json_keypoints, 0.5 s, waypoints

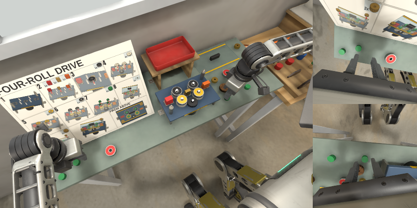R 369 -143 44, 0 1 -100, -21 98 0, 36. L 433 472 66, 1 0 -100, -11 -99 0, 37. Camera 211 267 624, 42 -20 -89, -51 -86 -4
{"right": {"points": [369.3, -143.4, 164.2, 375.4, -170.2, 44.0, 363.5, -115.4, 44.3]}, "left": {"points": [432.0, 472.5, 186.0, 429.7, 444.0, 66.0, 435.9, 500.9, 66.0]}}

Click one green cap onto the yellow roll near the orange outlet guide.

{"left": {"points": [426.6, 553.7, 163.5, 424.6, 525.8, 43.3, 430.8, 582.6, 43.6]}}
